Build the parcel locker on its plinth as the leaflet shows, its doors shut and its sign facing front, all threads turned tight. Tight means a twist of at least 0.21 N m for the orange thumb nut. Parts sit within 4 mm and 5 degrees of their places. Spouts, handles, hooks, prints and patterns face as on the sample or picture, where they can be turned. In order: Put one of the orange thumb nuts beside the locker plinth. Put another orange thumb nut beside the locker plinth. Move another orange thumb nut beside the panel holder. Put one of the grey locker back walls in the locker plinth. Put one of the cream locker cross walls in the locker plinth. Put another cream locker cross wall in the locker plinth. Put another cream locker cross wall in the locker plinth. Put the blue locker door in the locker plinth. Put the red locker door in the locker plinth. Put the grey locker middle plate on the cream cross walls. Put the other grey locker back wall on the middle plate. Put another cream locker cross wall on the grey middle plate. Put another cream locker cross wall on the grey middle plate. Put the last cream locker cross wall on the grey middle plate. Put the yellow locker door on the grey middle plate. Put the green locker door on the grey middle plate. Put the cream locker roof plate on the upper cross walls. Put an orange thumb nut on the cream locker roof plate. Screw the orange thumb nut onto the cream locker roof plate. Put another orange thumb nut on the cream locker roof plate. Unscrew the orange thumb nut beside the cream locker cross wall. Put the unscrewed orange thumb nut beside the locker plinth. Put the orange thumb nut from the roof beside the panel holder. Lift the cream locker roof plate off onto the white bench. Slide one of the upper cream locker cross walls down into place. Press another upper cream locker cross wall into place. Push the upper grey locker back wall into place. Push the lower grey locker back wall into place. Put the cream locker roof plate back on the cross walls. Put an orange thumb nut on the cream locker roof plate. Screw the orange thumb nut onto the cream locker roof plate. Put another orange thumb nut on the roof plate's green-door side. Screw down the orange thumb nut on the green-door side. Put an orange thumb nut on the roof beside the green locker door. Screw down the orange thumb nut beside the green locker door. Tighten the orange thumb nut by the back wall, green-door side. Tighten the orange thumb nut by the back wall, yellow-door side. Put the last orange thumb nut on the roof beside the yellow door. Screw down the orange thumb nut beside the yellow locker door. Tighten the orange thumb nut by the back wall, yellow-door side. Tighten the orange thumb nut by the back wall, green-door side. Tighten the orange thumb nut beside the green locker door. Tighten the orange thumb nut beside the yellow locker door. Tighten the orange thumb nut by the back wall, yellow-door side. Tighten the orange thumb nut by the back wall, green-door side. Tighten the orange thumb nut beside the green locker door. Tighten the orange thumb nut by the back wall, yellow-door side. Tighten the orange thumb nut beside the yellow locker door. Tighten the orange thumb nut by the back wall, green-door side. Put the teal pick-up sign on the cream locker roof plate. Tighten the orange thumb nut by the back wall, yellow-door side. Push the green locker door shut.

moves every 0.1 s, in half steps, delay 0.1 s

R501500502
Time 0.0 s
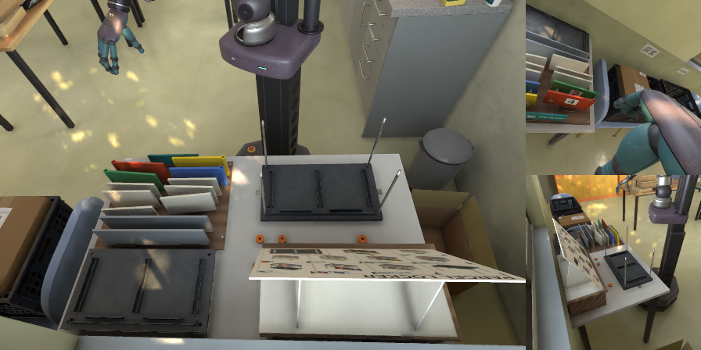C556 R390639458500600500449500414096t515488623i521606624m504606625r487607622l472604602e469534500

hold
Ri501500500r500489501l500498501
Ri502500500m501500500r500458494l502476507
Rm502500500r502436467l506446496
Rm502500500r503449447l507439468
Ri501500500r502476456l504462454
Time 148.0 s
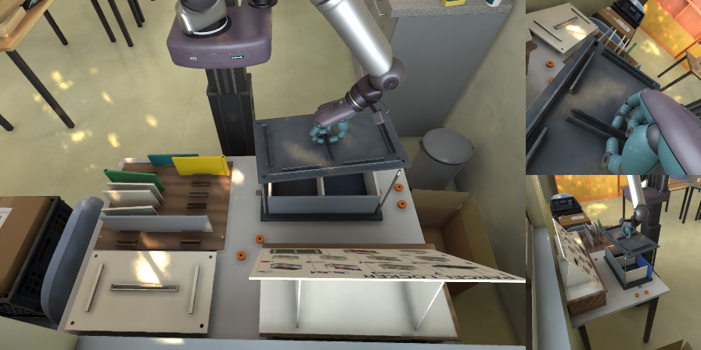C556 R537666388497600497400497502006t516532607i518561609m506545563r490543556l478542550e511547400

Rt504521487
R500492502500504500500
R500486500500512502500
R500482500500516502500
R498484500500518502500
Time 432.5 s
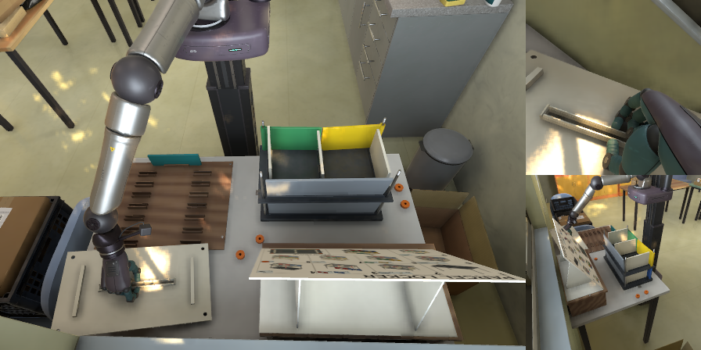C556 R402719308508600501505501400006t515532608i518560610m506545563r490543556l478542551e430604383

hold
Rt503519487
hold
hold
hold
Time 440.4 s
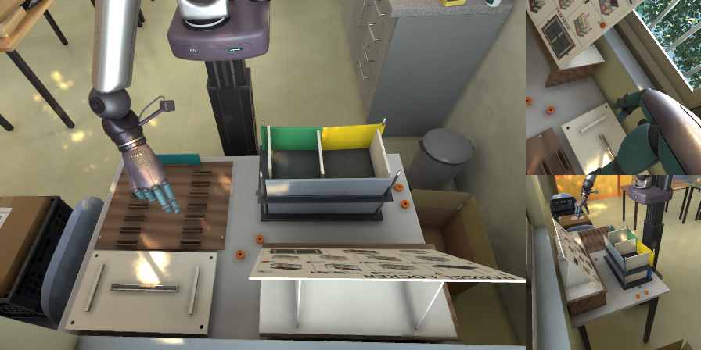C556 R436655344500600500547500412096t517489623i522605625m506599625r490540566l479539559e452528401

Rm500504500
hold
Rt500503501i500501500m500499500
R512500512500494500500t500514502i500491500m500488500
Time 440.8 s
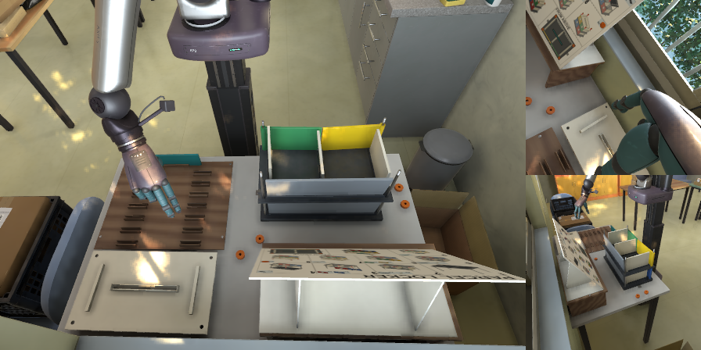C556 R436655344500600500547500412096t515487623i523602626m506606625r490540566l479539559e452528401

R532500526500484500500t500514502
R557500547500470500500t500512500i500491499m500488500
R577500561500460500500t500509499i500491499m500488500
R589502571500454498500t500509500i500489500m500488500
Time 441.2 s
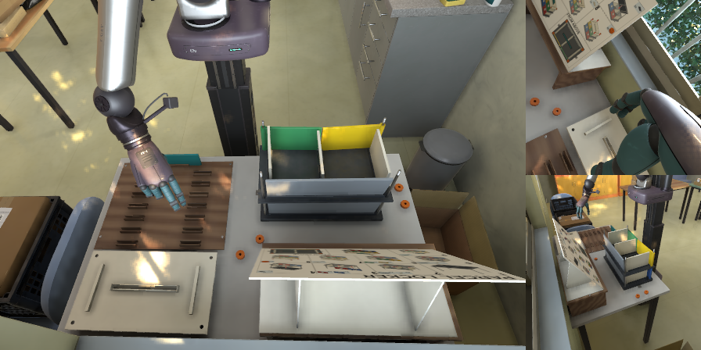C556 R441655349500600500556500417074t515503625i523591625m506593625r490540566l479539559e454527402

R595504575500452498500t500512500i500488500m500488500
R595502575500452498500t500512500i500488500m500488500
R595502575500450500500t500510500i500488500m500488500
R595502577500450500500t500509500i500488500m500488500
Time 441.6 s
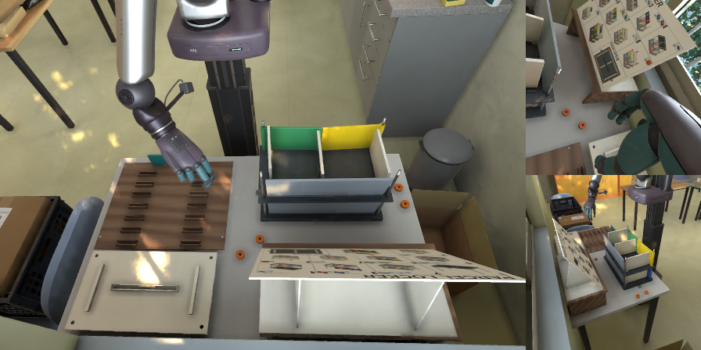C556 R457656361500600500577500436046t515516625i523576625m506577625r490540566l479539559e458524405

R595504577500450500500t500509500i500488500m500488500
R595504575502452498500t500510500i500494500m500495500
R591506575502452498500t500509500i500495500m500495500
R589508573502450498500t500504500m500497500
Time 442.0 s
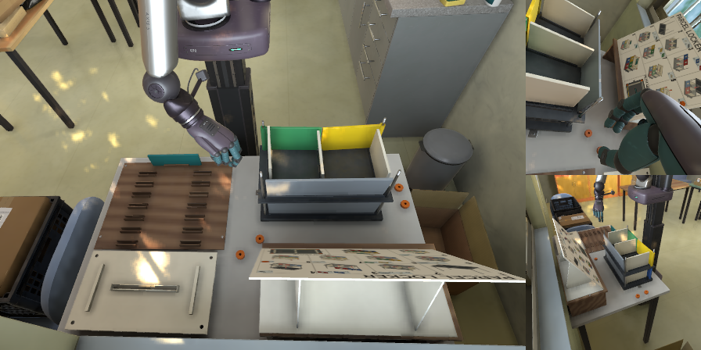C556 R471656372500600500590500457024t515525625i523564626m506565625r490540566l479539559e462522407

R587510571500450500500m500499500
R583514567500452500500t501510497i500494498m500494498r500500499l500500499
R579520563500452500500t500502500i500499500m500499500r500500501l500500501
R565528555500462498500i500501500
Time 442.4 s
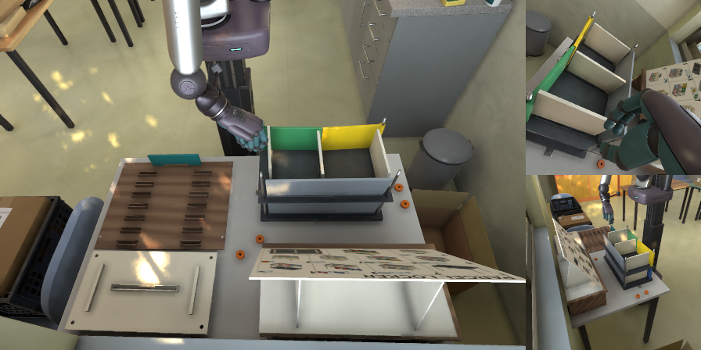C556 R488658385500600500599500488011t516534624i523559625m506561625r490540565l479539559e469523408

R551536545r500500501l500500501
R532532528
R516520516
R504508508500500500500
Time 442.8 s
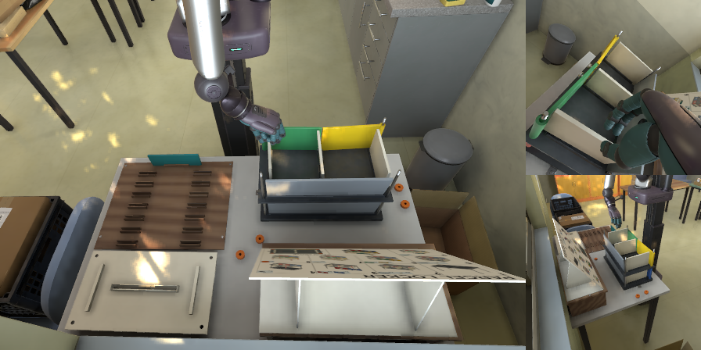C556 R497664392500600500600500501015t515532625i523562625m506562625r490540566l479539560e473527404

hold
hold
R498498502
R498500500
R498510500
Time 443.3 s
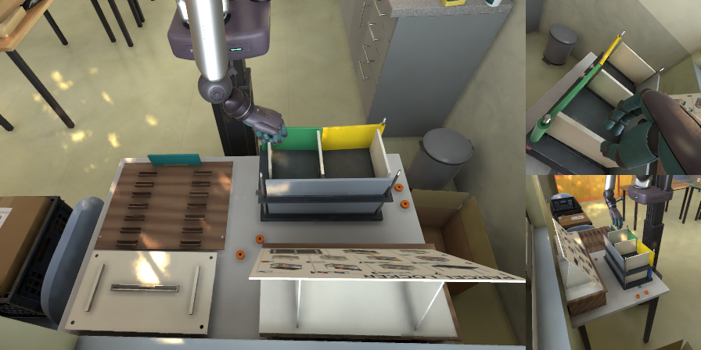C556 R497665392500600500600500501015t515532625i523562625m506562625r490540566l479539560e473527404

R498522500500502500500
R498528500
R498528500
R498524502
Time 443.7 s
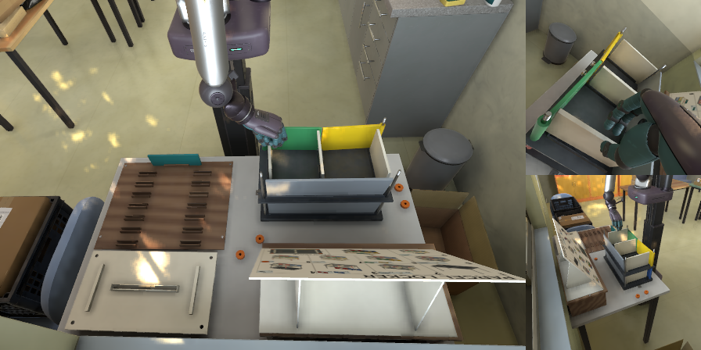C556 R497668392500600501600500501015t515532625i523562625m506562625r490540566l479539560e473529402

R498522504
hold
R498508502
hold
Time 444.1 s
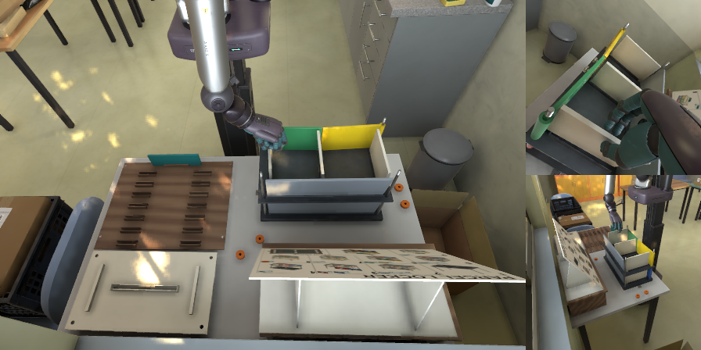C556 R497672392500600501600500500015t515532625i523562625m506562625r490540566l479539560e473533399

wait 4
R496498502
hold
hold
hold
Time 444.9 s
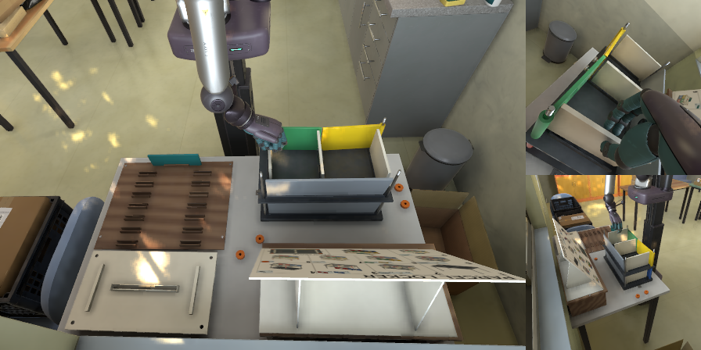C556 R497672392500600500600500501015t515532625i523562625m506562625r490540566l479539560e473533399

Rt500502500i500499500m500499500
Rt500506500i500496500m500495500
Rt500506500
Rt500506500i500495500m500495500
Rt500506500i500495500m500495500
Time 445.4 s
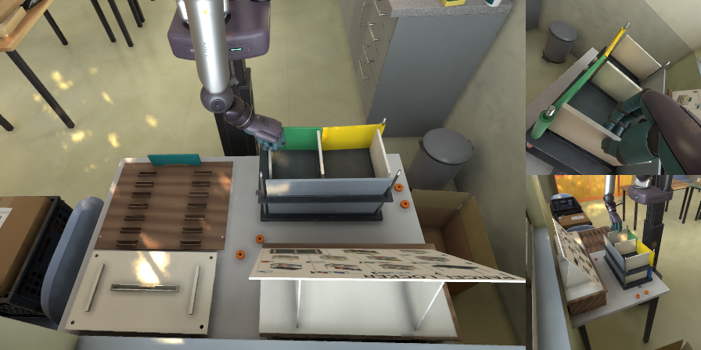C556 R497672392500600500600500501006t515537625i524558625m506557626r490540566l479539560e473533399

Rt500501499i500495500m500500499
Rt500506497i500499499m500498498r500500499l500500499
Rt501511495i499497498m500496497r500500497l501500497
Rt501516495i499496498m500494498
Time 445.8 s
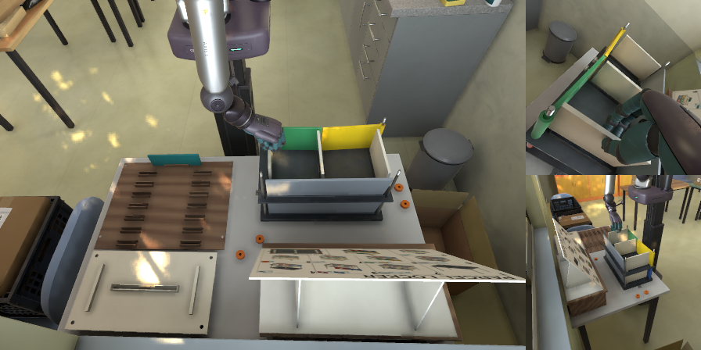C556 R497672392500600501600500501004t515538624i524557625m506557625r490540565l479539559e473533399

Ri499494498r500500497l501501497
Rt501513496r500500497l501500497
R498494502i498493497m499493497r500500497
R496488500r500500497l500500498
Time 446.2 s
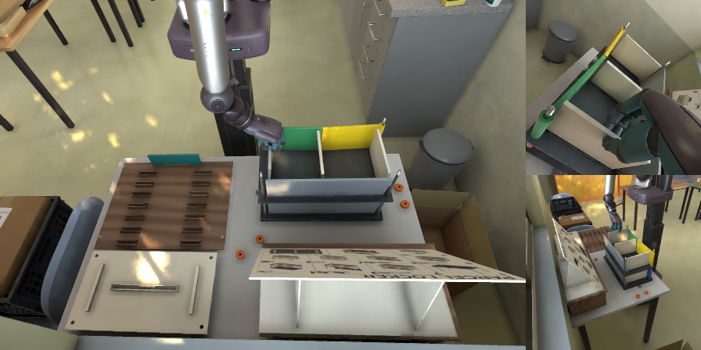C556 R497672392500600500600500501003t516539624i524557626m506557626r490540562l479539556e473533398

R494484498500502500500
R490486494500506500500r500501497l500500498
R490490494500508500500
Rr500501497l500501498
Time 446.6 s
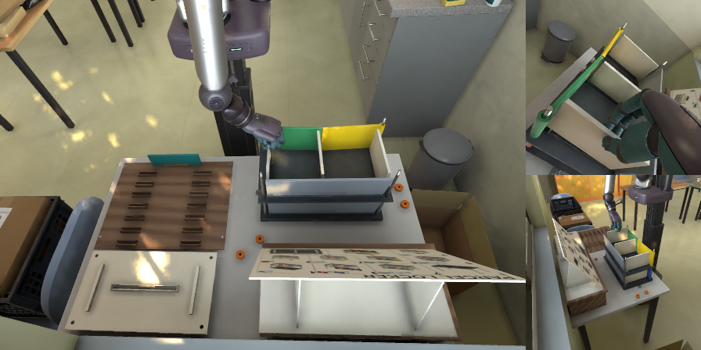C556 R496670391500600501600500498003t515539624i523557625m506556625r490541558l479539553e472531400

R496496498
hold
Rr500501499l500501499
hold
R498498502498498500500
R498500498496494496500r499501499
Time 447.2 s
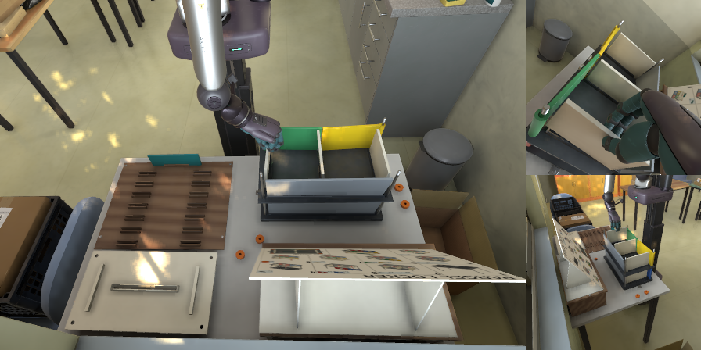C556 R496669390500600500600500497003t515539624i523557625m506556625r490542556l478541551e472531400

R496504494494490492500
R496504492494490492500
R496504492496492492500
R498506496
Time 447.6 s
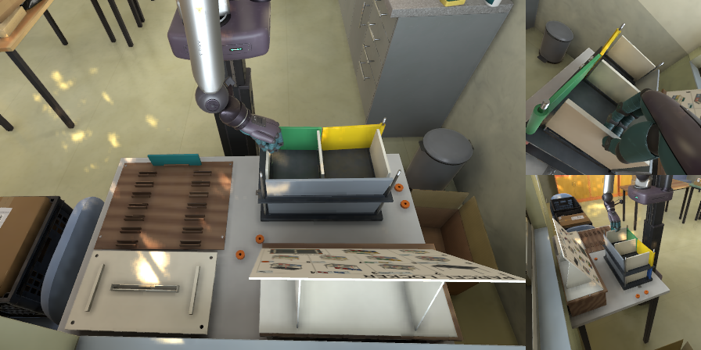C556 R496670389504600498600496502003t515539624i523557625m506556625r490543556l478541551e471533398

R498510500498498498500
R498512502
R498514502
R498516502
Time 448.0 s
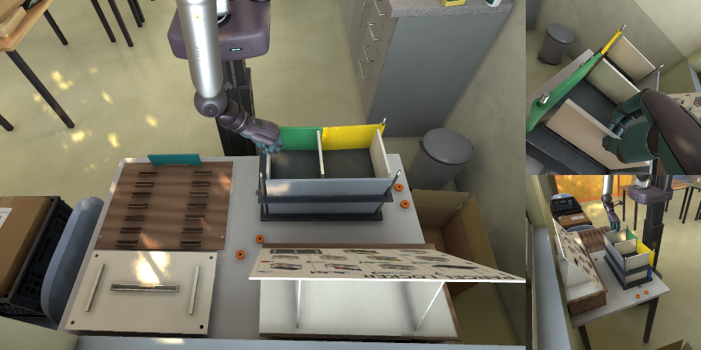C556 R496672388505600497600495503003t515539624i523557625m506556625r490543556l478541551e470535396

R498518504
hold
hold
R498500502
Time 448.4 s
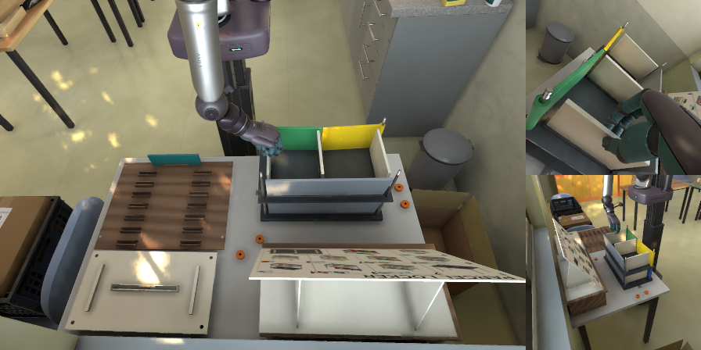C556 R496675389505600497600495503003t515539624i523557625m506556625r490543556l478541551e471537395

Rt500512496l500501500
hold
Rt500511496m500494497
Rt500506498i500497499m500497499
Rt501500500i500501500m500501500l500499500
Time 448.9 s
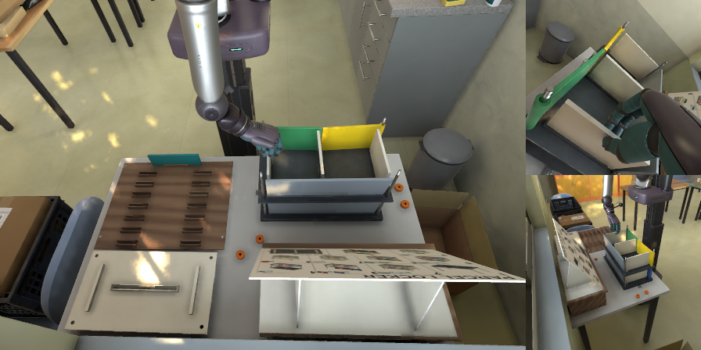C556 R496675388505600497600495503004t515538625i523557625m506556625r490543556l478542551e471537395

Rt500498500i500503500m500503500
Rt500496500i500505500m500505500
Rt500496500
Rt500495500i500502500r500499502l501500501
Rt500497500i500499500r500499504l501499504
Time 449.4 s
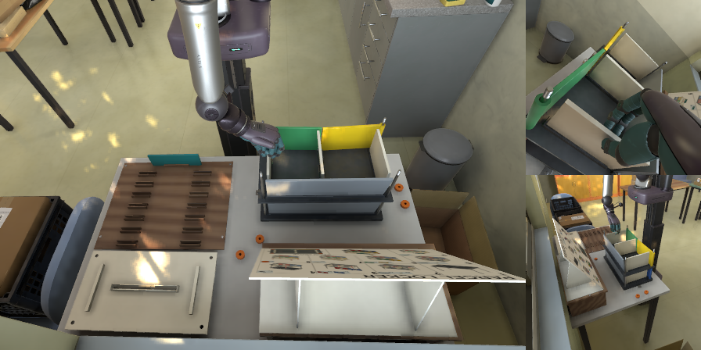C556 R496675388505600497600495503013t515534625i523562625m506561626r490543556l477541551e471537395

Ri500499500r500499503l501499503
R498486502r500499506l501498505
R498464502l500500503
R518448502r500500504l500500503
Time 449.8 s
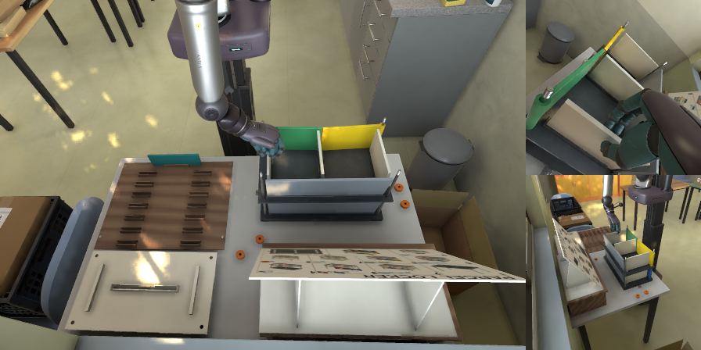C556 R496674388505600497600495503015t515532625i523561625m506562626r490541561l478539556e470536396

R546448501500502502500m501500500r500500502l501500502
R576460501502502502500r500500502l501500502
R592476499502504504500
R600490499504504504500r500500502l500500501
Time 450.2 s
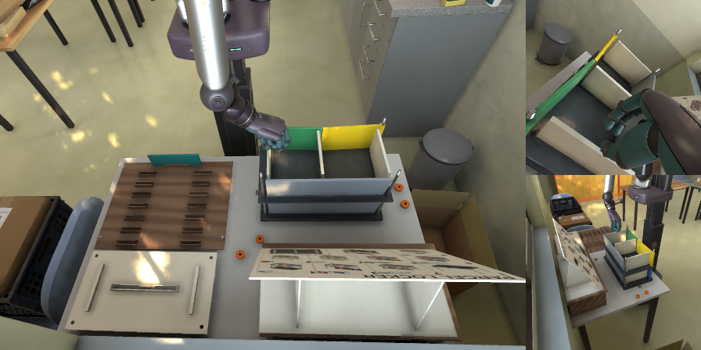C556 R504666388504600497600496502015t515532625i523561625m507562626r490541565l479540559e475529403

R600498499502506504500r500499501
R600502499502506502500
R596504501502506502500
R590506501
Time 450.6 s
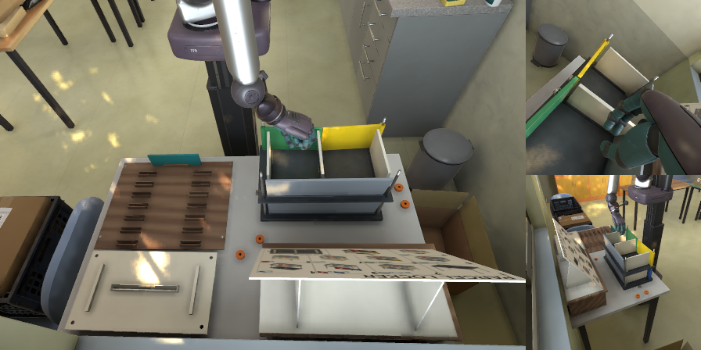C556 R521666388502600499600498499015t515532625i523561625m507562626r490540566l478540559e483530405

R584506501502504502500
R568510501
R552516501
R530516500
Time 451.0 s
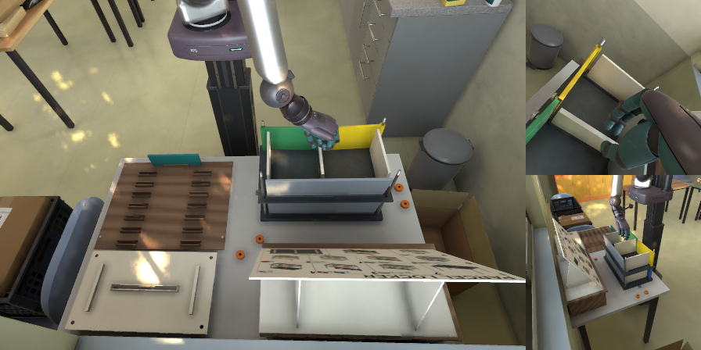C556 R535668388500600500600500497015t515532625i523561625m507562626r490540566l478540559e489533405

R514510500
R504502502
hold
hold
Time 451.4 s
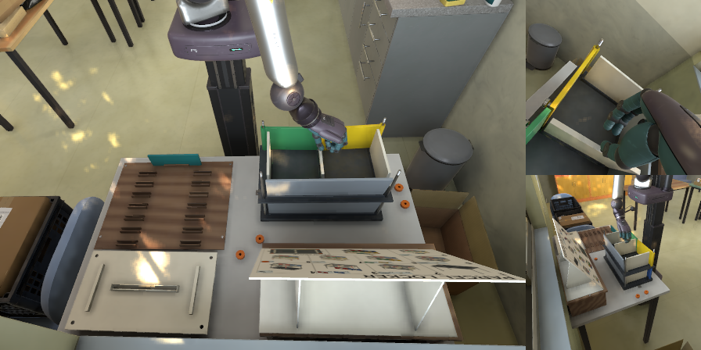C556 R538669387500600500600500497015t515532625i523561625m507562626r490540566l478540559e491534405

hold
R490508502e508506500
R484518502500502502500e508514494
R484526504e510520488
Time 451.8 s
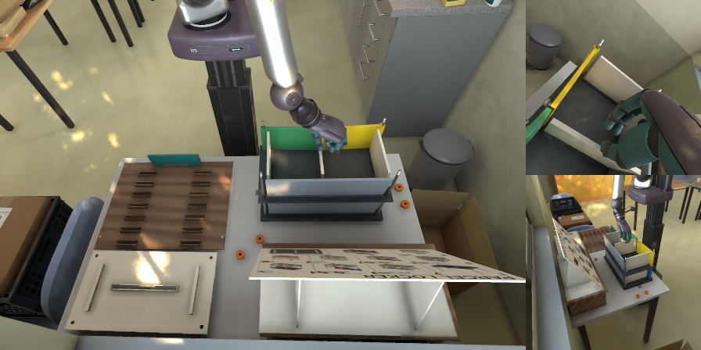C556 R537671388500600500600500497015t515532625i523561625m507562626r490540566l478540559e491535405

R488528504e508522484
R494522502e508520488
R496520502t500497501
hold
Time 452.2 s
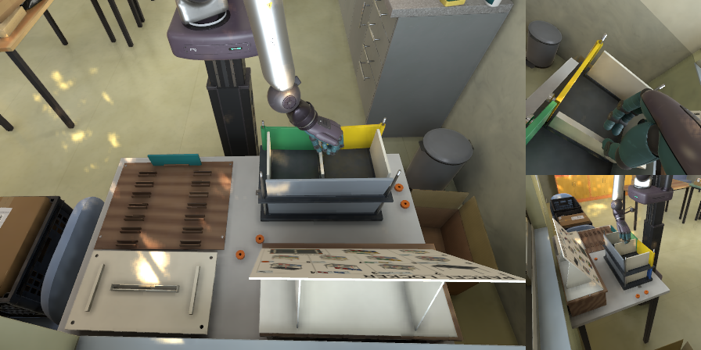C556 R536672388499600500600501496011t515536623i523561625m507562626r490540566l478540559e492536404

Rt500493502
hold
Rt501491503
R498510502
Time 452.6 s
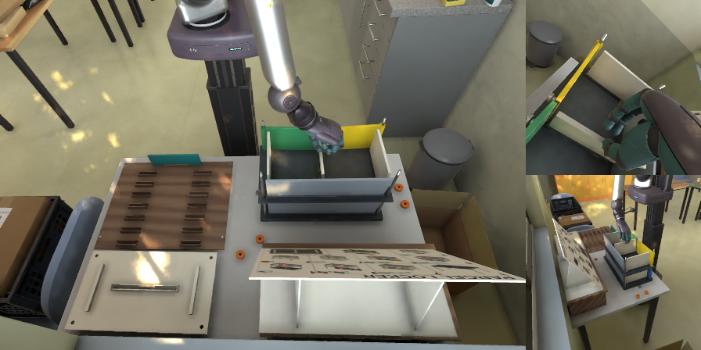C556 R536672388499600500600501496012t515535623i523561625m507562626r490540566l478540559e492536404

R498498502t501491503
R492488502500498498500
R482482502t501493502
R478480502
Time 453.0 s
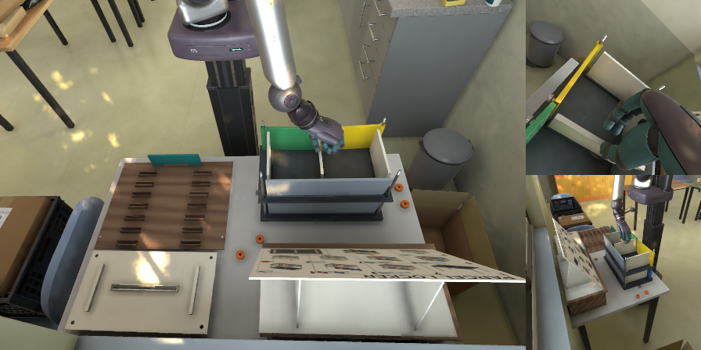C556 R535671388499600500600501497020t515527626i523561625m507562626r490540566l478540559e491535405

R484484502t500503499
Rt500505499
hold
hold
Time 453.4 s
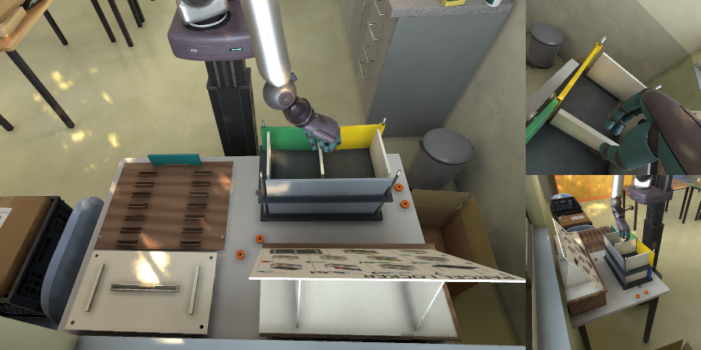C556 R534669388500600500600500497016t516530625i523561625m507562626r490540566l478540559e490533405

R500510502
R502522502
R502530502
R500528502
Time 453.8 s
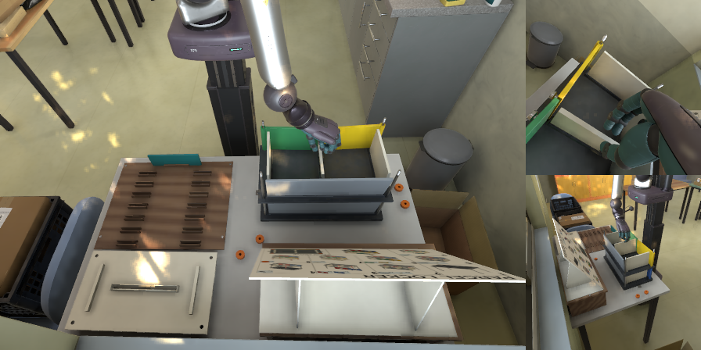C556 R534672388500600500600500497016t516531625i523561625m507562626r490540566l478540559e491536404

R498520502
hold
hold
hold
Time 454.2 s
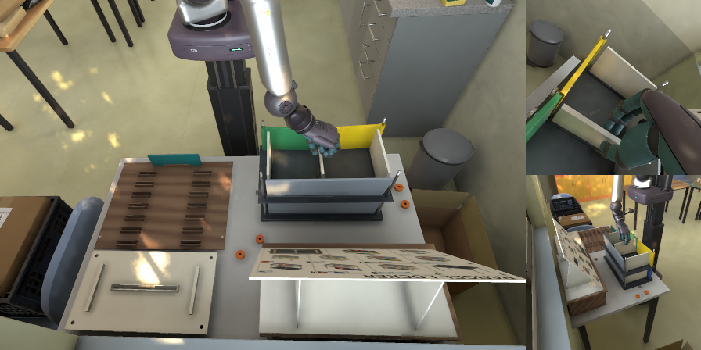C556 R534675387500600500600500497016t516531625i523561625m507562626r490540566l478540559e491538402

hold
Rt499506500i500496501m500494500
hold
Rt500506500i500495500m500494500
Rt500506499i500492499m500494499
Rt500501499m500499499
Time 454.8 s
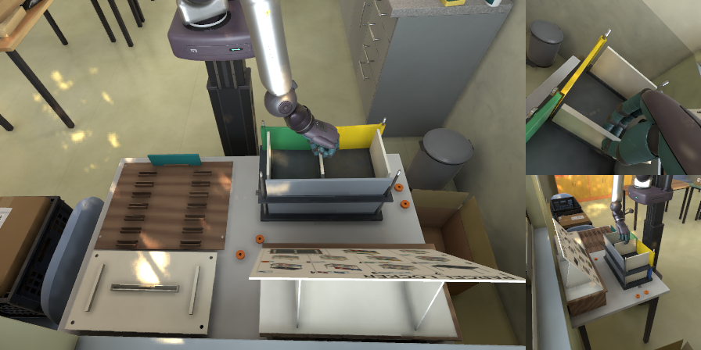C556 R534675387500600500600500497007t515536625i523558626m507557626r490540566l478540559e491538402

Rt500505498i500498499m499497498
Rt501511496i499498498m499496498r500501498l501500499
Rt502517495i498496498m499494498r500500497l501500497
R502498502i498494498
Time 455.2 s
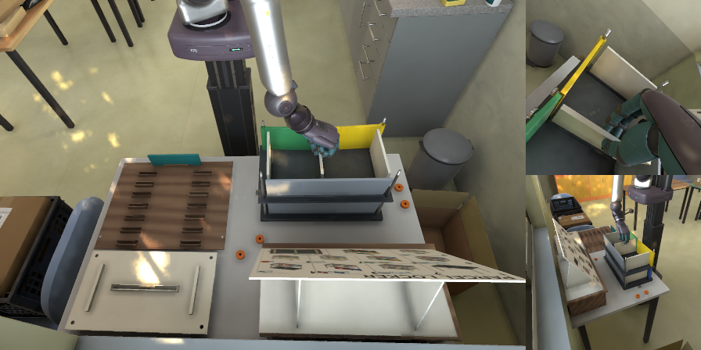C556 R534675387500600500600500497004t515536624i524556625m506555625r490540565l479540559e491538402

R506498502m500493497r500500497
R512498502t501514495i499493497r500500497l501500498
R514500502l501501498
R512500502r500500497l500501498
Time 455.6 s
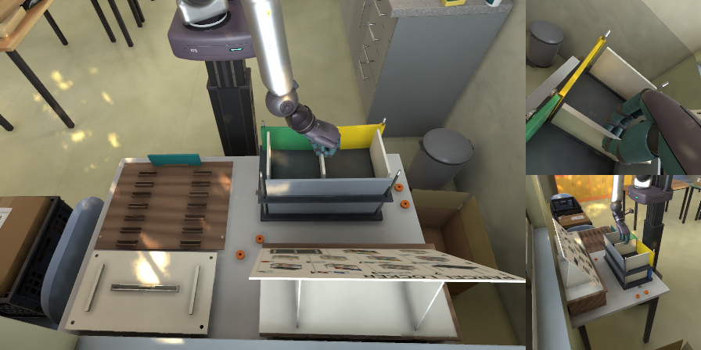C556 R535675387500600500600500497003t515538625i524556626m507556626r490540561l479540555e492538402

R508498502
Rr500501497l500500498
hold
Rr500501498l500501498
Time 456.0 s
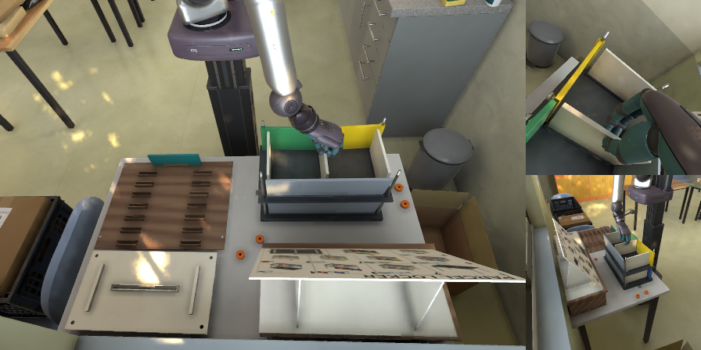C556 R537675387500600500600500497003t515538624i524556625m507556626r490540559l479541554e493538403

hold
Rt501510497i499495498m499494497r500501499
Rt500503499i500498499m500498499r500500501l500499500
Rt500499500i500501500m500501500l500499501
Rt500497500i500503500m500503500
R498500502t500495500i500505500m500505500
Rt500494500i500506500m500507500r500500502l501499502
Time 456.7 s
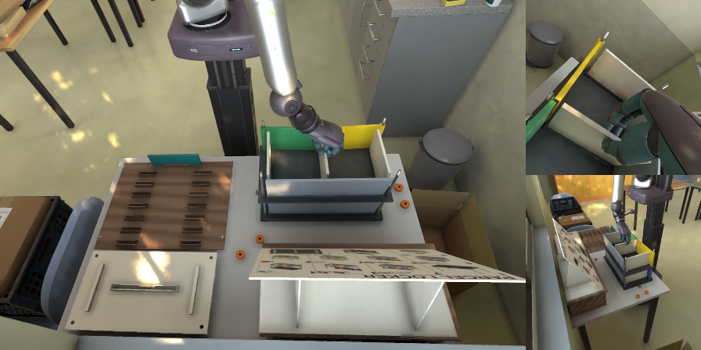C556 R537675387500600500600500497008t515535625i524558625m507558626r490541558l478540553e493538403

Rt500496500i500504500m500504500l501498503
Rr500499506l501499505
R498494502
R496472500m499499499r500500504
